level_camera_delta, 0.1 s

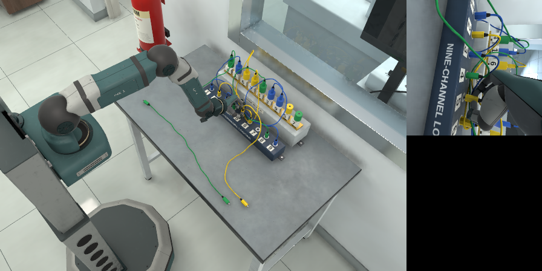R 165 1256 980, 74 65 -15, 27 -9 96, 1, tips 15 35 106, 19 58 108, 7 45 63. Base. Camera 2125, -1 82 57, 100 1 0

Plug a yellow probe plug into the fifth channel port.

R497507497499500501499t506522485i505478484m500500501 B500500500
